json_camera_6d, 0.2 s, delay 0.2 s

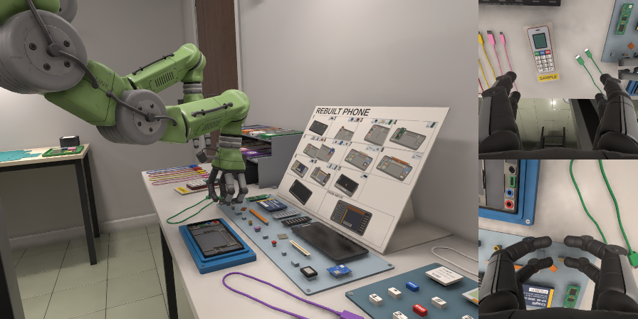R -39 117 827, -9 99 10, -55 -13 82, 16, tips 18 -16 131, 18 16 131, -18 16 131, -18 -16 131. L -138 -60 1005, 5 98 20, 36 16 -92, 126, tips 18 74 147, 18 -74 147, -18 -74 147, -18 74 147. Base. Camera 303, -5 -98 -19
{"right": {"position": [-0.039, 0.117, 0.827], "rotation": [-0.830, -0.023, -0.557, -0.550, -0.132, 0.825], "gripper": 0.016, "thumb": [0.018, -0.016, 0.131], "index": [0.018, 0.016, 0.131], "middle": [-0.018, 0.016, 0.131], "ring": [-0.018, -0.016, 0.131]}, "left": {"position": [-0.138, -0.060, 1.005], "rotation": [0.932, -0.115, 0.344, 0.360, 0.165, -0.918], "gripper": 0.126, "thumb": [0.018, 0.074, 0.147], "index": [0.018, -0.074, 0.147], "middle": [-0.018, -0.074, 0.147], "ring": [-0.018, 0.074, 0.147]}, "base": [0.000, 0.000, 0.000]}

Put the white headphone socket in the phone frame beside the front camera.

{"right": {"position": [-0.035, 0.119, 0.840], "rotation": [-0.921, -0.051, -0.386, -0.374, -0.163, 0.913], "gripper": 0.016, "thumb": [0.018, -0.016, 0.131], "index": [0.018, 0.016, 0.131], "middle": [-0.018, 0.016, 0.131], "ring": [-0.018, -0.016, 0.131]}, "left": {"position": [-0.138, -0.060, 1.005], "rotation": [0.932, -0.116, 0.344, 0.360, 0.165, -0.918], "gripper": 0.126, "thumb": [0.018, 0.074, 0.147], "index": [0.018, -0.074, 0.147], "middle": [-0.018, -0.074, 0.147], "ring": [-0.018, 0.074, 0.147]}, "base": [0.000, 0.000, 0.000]}
